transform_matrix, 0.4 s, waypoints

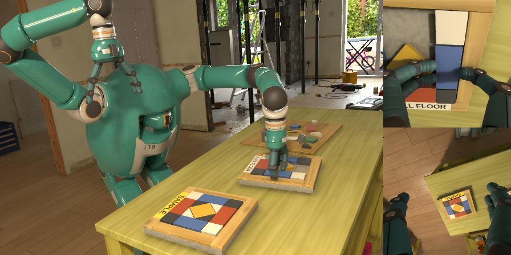R 357 -257 326, 0 0 -100, 0 100 0, 126, tips 0 -75 146, 12 74 147, -12 74 147. L 638 93 28, 1 1 -100, 39 -92 0, 31, tips 0 25 130, 12 -23 131, -12 -23 131. Base. Camera 1192 -651 468, -76 59 -28, 64 76 -10
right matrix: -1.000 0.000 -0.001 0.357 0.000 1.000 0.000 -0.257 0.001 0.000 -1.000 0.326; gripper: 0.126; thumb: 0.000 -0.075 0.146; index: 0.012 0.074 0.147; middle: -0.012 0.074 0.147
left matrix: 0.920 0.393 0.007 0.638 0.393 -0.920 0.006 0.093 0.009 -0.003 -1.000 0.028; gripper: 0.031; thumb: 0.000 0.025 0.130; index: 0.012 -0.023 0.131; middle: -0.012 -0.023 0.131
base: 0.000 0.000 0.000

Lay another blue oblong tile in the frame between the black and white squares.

left matrix: 0.919 0.393 0.008 0.638 0.393 -0.919 0.005 0.092 0.010 -0.002 -1.000 0.029; thumb: 0.000 0.026 0.130; index: 0.012 -0.024 0.131; middle: -0.012 -0.024 0.131
